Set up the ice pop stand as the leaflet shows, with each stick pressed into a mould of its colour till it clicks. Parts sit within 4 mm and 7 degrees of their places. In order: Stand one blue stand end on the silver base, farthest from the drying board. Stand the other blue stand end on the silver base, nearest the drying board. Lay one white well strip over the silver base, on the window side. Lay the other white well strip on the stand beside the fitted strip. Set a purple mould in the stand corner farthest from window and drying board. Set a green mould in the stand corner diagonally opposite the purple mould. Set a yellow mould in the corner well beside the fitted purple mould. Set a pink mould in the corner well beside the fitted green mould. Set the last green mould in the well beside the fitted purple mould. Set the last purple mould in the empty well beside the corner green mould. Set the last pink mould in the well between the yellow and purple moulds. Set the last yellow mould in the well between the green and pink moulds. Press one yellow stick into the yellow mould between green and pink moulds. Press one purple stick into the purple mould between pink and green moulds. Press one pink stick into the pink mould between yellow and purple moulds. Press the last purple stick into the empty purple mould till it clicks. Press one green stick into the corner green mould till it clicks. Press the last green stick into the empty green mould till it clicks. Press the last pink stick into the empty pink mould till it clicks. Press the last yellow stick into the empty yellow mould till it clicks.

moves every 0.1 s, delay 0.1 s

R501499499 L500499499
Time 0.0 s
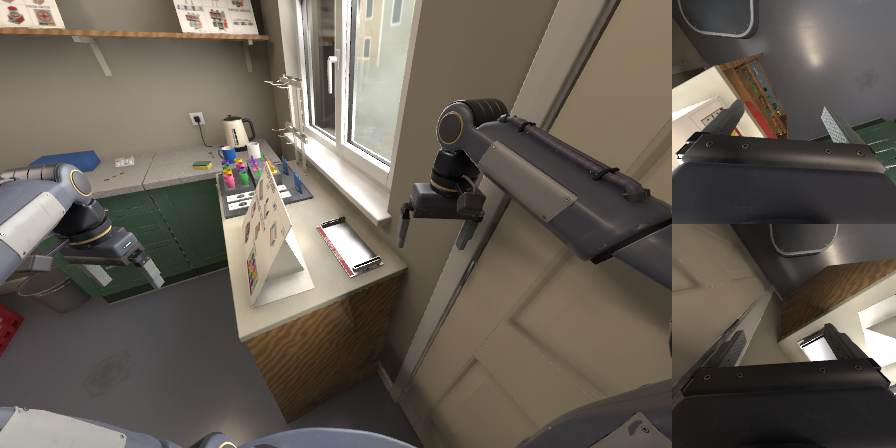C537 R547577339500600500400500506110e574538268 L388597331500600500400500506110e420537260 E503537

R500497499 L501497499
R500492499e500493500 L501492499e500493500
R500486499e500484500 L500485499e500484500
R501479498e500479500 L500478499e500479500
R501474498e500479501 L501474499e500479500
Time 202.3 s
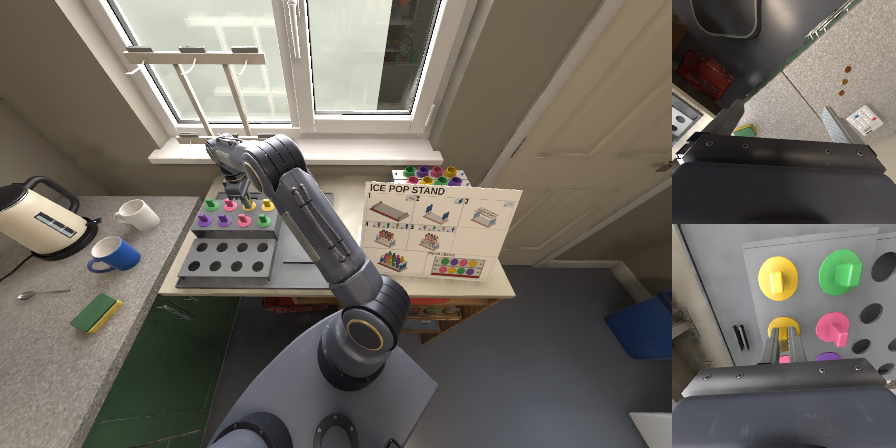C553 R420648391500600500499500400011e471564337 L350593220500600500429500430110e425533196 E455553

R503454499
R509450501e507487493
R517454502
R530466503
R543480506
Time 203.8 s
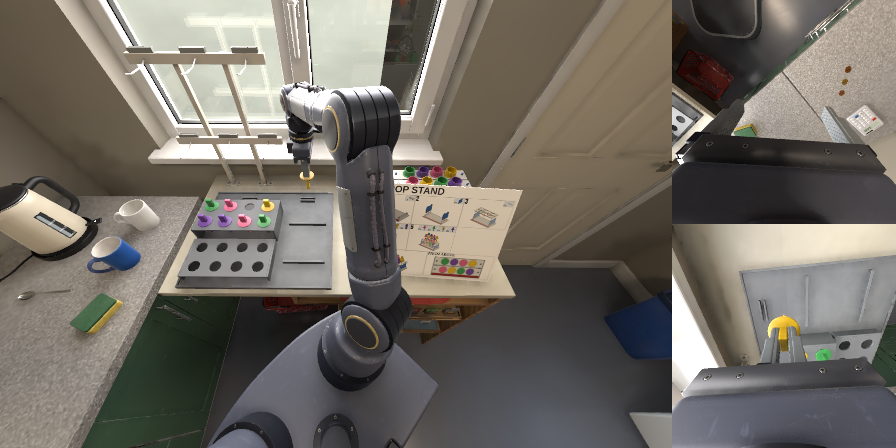C553 R480620399500600500499500400011e511540330 L350593220500600500429500430110e425533196 E455553

R551499507
R552500507
R551500507
R552499507
R552499507e509502503
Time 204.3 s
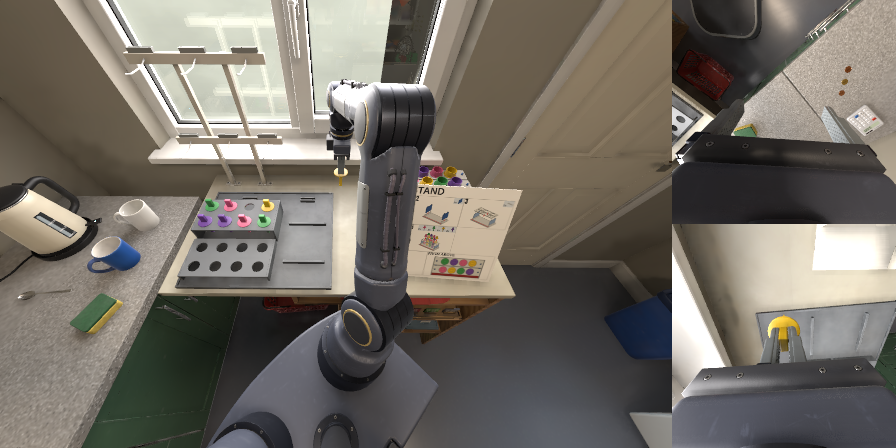C553 R508620403500600500499500400011e521539329 L350593220500600500429500430110e424533196 E455553

R552500507
R552500507
R552499507
R552499507
R552500506
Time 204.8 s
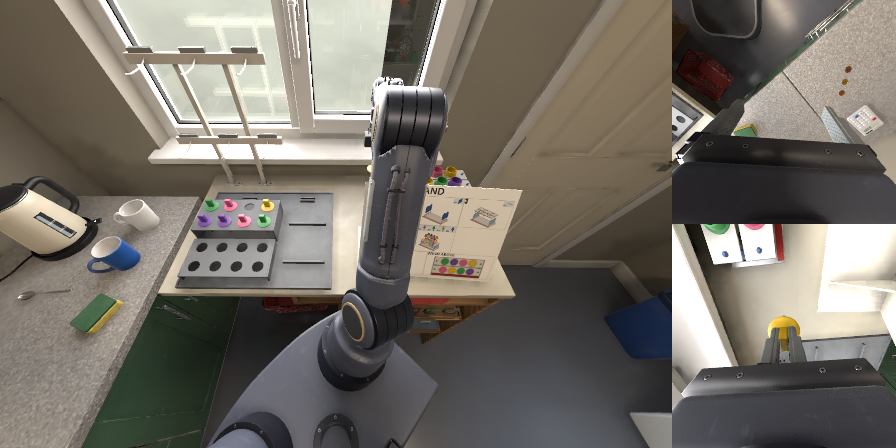C553 R534620407500600500499500400011e525541332 L350593221500600500429500430110e424533196 E455553

R550500506
R552500507
R552500507
R552499507
R550499506
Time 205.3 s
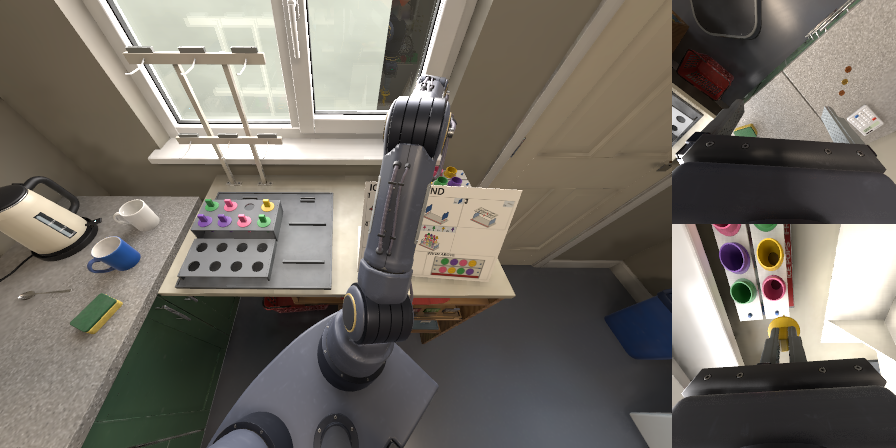C553 R562621411500600500499500400011e532549341 L350593221500600500429500430110e424533196 E455553

R548500505
R537500504
R524499503
R512499500
hold
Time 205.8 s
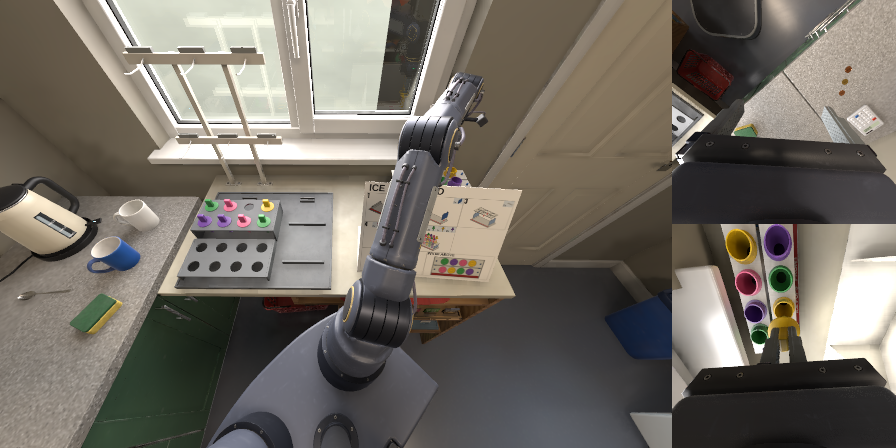C553 R584621414500600500499500400011e542560349 L350593221500600500429500430110e424533196 E455553

hold
hold
R500499499
hold
R500503499
R500512498
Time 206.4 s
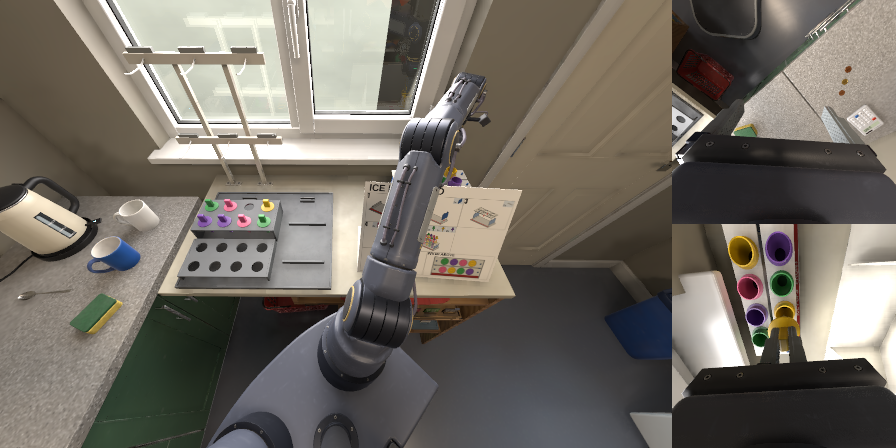C553 R585621415500600500499500400011e543561349 L350593221500600500429500430110e424533196 E455553

R500520498500499500500
R500525499
R500526499
R500522498
R500518498
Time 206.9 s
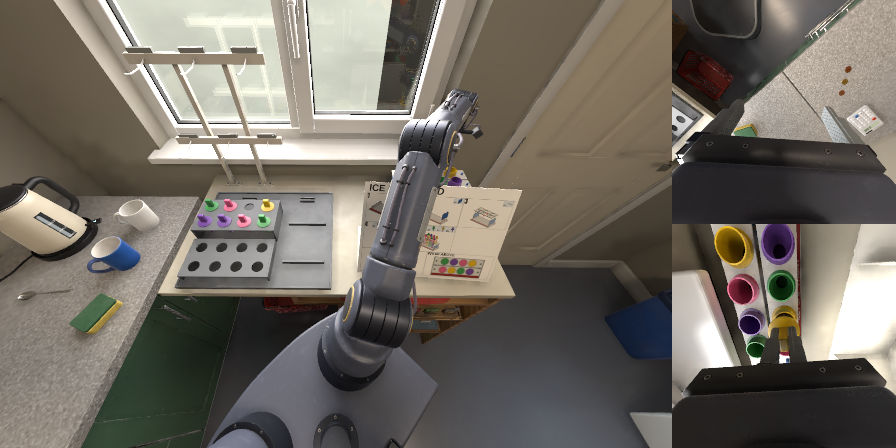C553 R585633414500600499500499400011e542562350 L350593221500600500429500430110e424533196 E455553

R500513499
R500507499
hold
hold
hold
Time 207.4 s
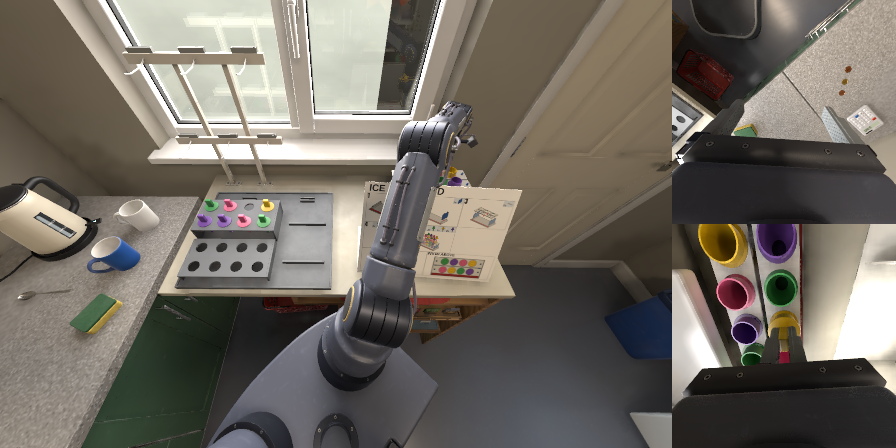C553 R585639414500600500500500400011e542563351 L350593221500600500429500430110e424533196 E455553

hold
hold
R500499498
hold
R500499498
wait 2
R500502499
R500506499
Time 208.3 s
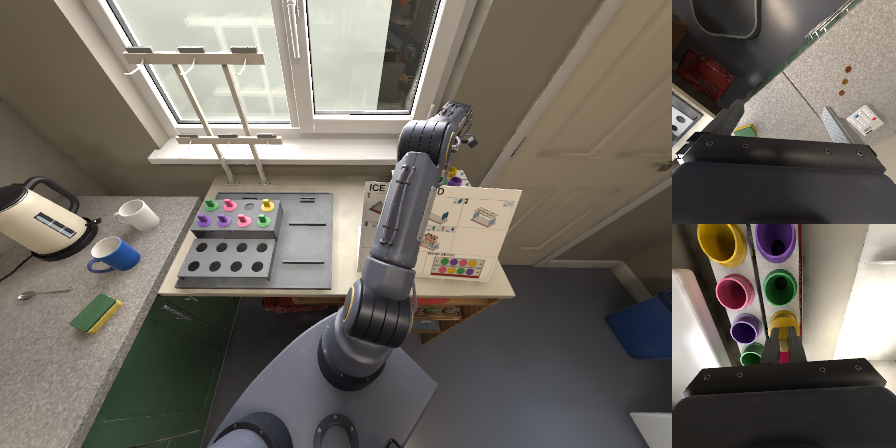C553 R585639414500600500500500400011e542563351 L350593221500600500429500430110e424533196 E455553

R500507499e497503503
R500509499
R500510499
R500511499
hold
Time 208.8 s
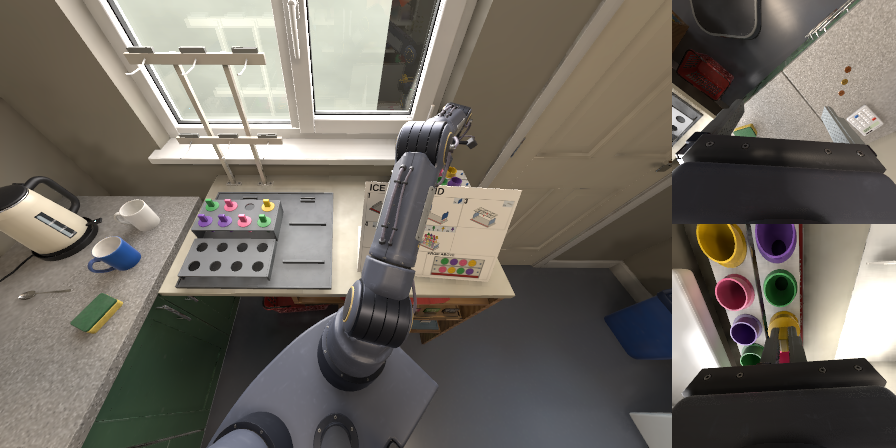C553 R585639415500600500500500400011e542564352 L350593221500600500429500430110e424533196 E455553

R500509499
R500505499
R500500499
R500499499
hold
hold
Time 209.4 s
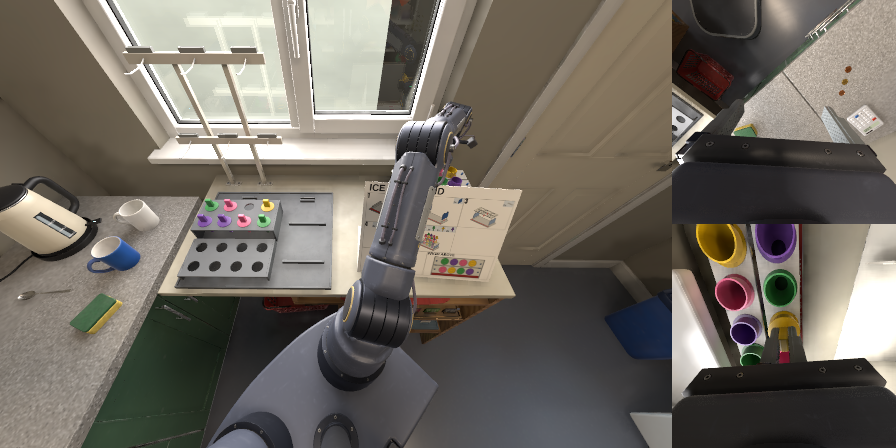C553 R585639414500600500500500400011e542563351 L350593221500600500429500430110e424533196 E455553

R500499499500500500517
hold
hold
hold
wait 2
R500497498
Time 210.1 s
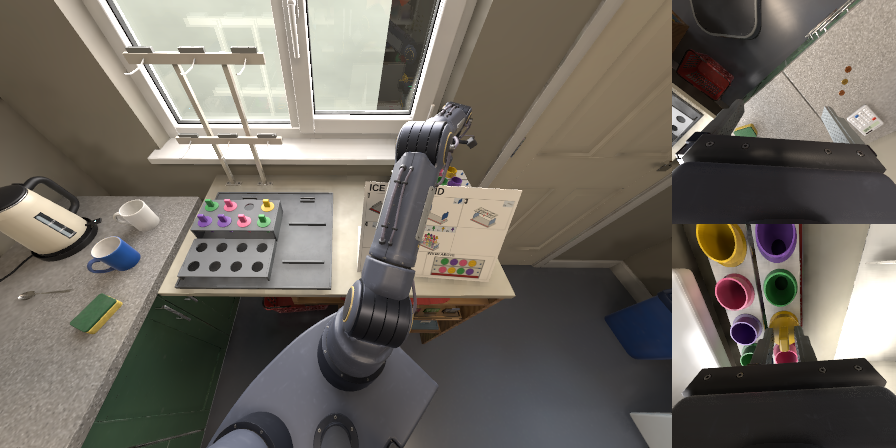C553 R585639414500600500500500400028e542564351 L350593221500600500429500430110e424533196 E455553

R500489498
R498479498
R489472496
R478471494
R464482490
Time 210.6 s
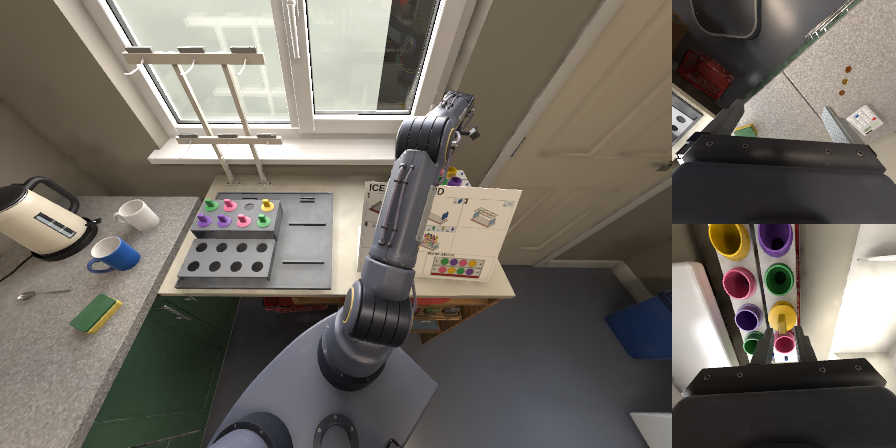C553 R580628413500600500500500400028e539558347 L350593221500600500429500430110e424533196 E455553

R453495488
R448501487
R449501487
R449501487
R448501486
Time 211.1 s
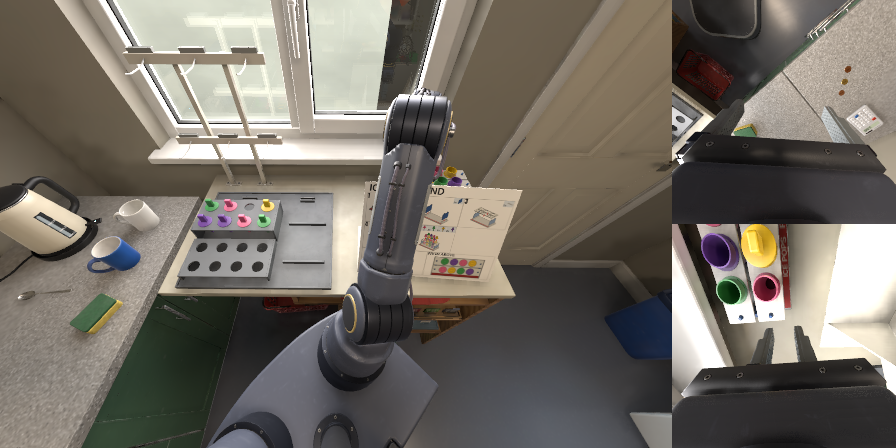C553 R555628408500600500500500400028e531547338 L350593221500600500429500430110e424533196 E455553

R449501486
R450501487e488489486
R449501488e488491488
R449501487e490493490
R449501487
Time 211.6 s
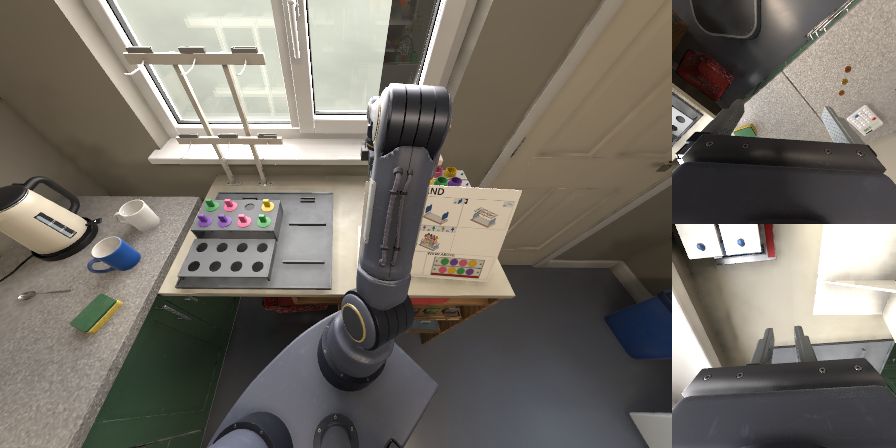C553 R523629400500600500500500400028e523539329 L350593221500600500429500430110e424533196 E455553

R449501487
R449501487
R449501487
R448502487
R448501488
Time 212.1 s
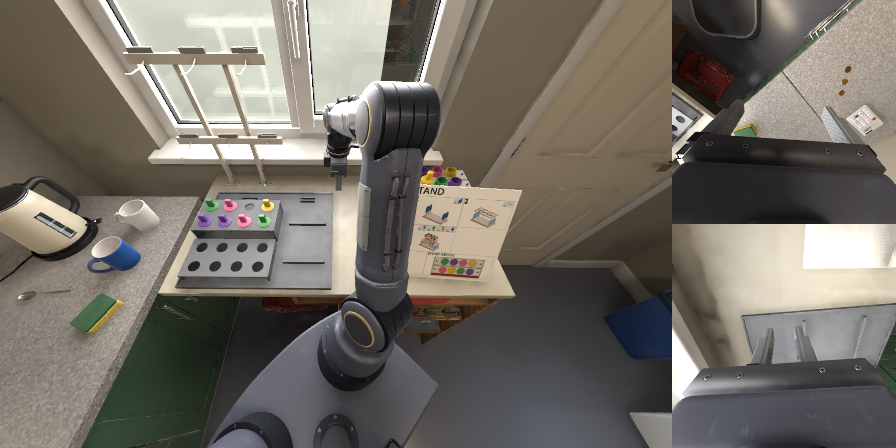C553 R498630394500600500500500400028e518538327 L350593221500600500429500430110e424533196 E455553

R449501488
R449501487
R449502487
R449502487
R449501488e470506500
